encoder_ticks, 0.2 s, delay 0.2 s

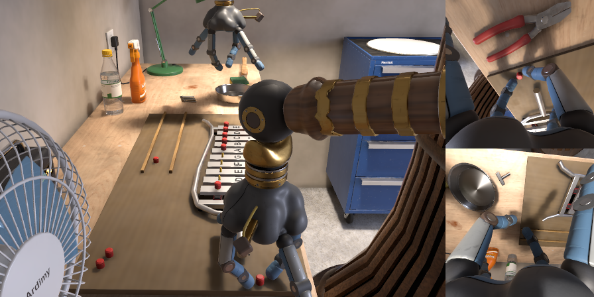R joints 72 68 -99 121 67 -94 0, 547 -332 179, 0 0 -100, 65 76 0, 23, tips 0 -21 179, 143 0 160, 0 21 179, -145 0 158. L joints 87 70 -119 114 59 -74 -117, 479 443 32, 0 -1 -100, 90 44 0, 24, tips 0 22 179, 146 0 157, 0 -22 179, -143 0 160. Torso joints 524. Base. Camera 534 932 499, 1 -90 -44, -100 -1 0
2869,2827,926,3421,2813,982,2045,23,0,-21,179,143,0,160,0,21,179,-145,0,158,3033,2841,699,3343,2720,1205,718,24,0,22,179,146,0,157,0,-22,179,-143,0,160,524,0,0,2048

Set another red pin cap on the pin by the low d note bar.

2868,2827,925,3420,2813,982,2045,23,0,-21,179,147,0,156,0,21,179,-145,0,158,3032,2839,697,3341,2717,1207,719,18,0,19,179,146,0,157,0,-17,179,-146,0,157,524,0,0,2048
